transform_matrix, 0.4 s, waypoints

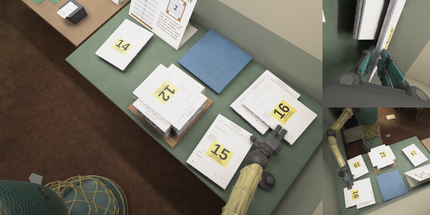R 1105 -583 58, 93 -6 -37, 37 -2 93, 18. Base. Camera 568 -405 1160, 22 28 -93, 67 -74 -7
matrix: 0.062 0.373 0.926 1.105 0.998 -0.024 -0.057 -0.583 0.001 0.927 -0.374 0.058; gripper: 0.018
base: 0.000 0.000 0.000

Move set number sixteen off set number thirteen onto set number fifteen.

matrix: 0.056 0.206 0.977 1.099 0.998 -0.012 -0.055 -0.584 0.000 0.978 -0.206 0.098; gripper: 0.000
base: 0.000 0.000 0.001
